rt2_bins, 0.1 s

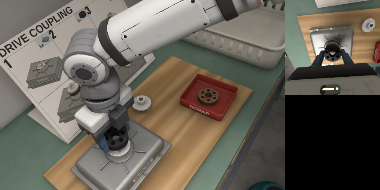R 532 327 968, 0 0 -100, 1 -100 0, 56. Camera 253 501 1442, 48 -47 -74, -77 -63 -9

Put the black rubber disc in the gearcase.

0 128 128 126 128 128 128 127
